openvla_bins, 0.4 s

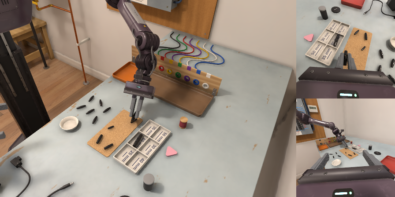R -425 63 635, 92 -18 35, 38 63 -68, 110. L -53 62 848, -22 98 1, -96 -22 20, 11. Camera 1455, 3 -73 -68

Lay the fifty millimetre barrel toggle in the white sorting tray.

128 128 128 128 128 128 255 187 153 105 127 105 108 1
